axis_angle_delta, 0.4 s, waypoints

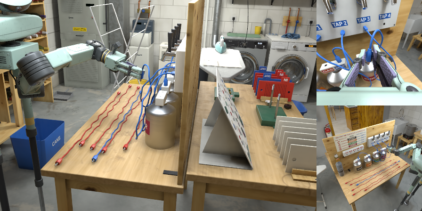R 711 38 1121, 93 -24 -28, -27 -96 -10, 17. Base. Camera 995 -1189 1458, -15 92 -36, 98 17 3

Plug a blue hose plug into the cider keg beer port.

position: 7.2 -3.3 -1.5; rotation: -0.76 -0.65 0.07 11.5; gripper: 0.0
base: 0.0 0.0 0.0
